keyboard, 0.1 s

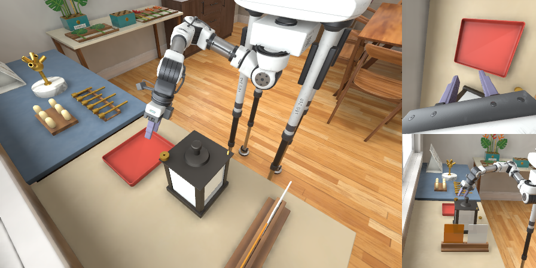R -174 480 485, -37 90 -21, 20 30 93, 45. Base. Camera 662, 0 71 70, 100 1 0

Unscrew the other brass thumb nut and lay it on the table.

> d8 r14 s21 e10 l6
